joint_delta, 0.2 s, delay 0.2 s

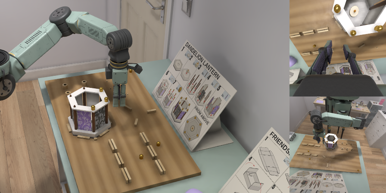R joints -15 112 76 102 65 98 -65, 572 -305 191, 0 0 -100, 46 89 0, 34. Torso joints 607. Base. Camera -122 -1272 1054, 53 62 -58, 78 -62 5

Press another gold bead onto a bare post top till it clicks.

R651477575400549471474500
